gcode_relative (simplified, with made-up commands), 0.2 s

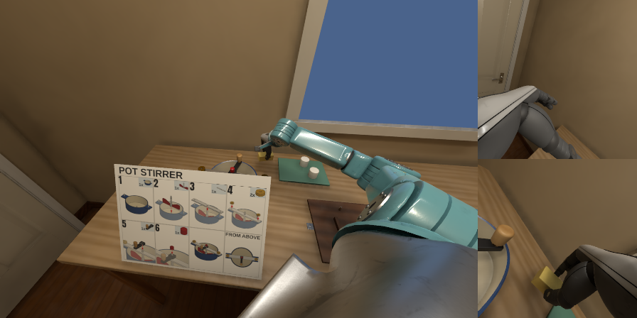R 478 -515 100, 6 -12 -99, 86 -50 11, 15, tips 15 25 124, 15 66 126, 7 44 65. L 531 160 523, 17 -88 -45, -98 -18 -3, 96, tips 15 12 123, 21 -106 124, 4 -106 125. Base. Head -40 40. Camera 117 -55 553, 58 -49 -64, -64 -76 0

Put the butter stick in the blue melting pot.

T1 G91 G1 X2.5 Y42.5 Z21.7 A-1.1 B-1.5 C18.8 S0.0
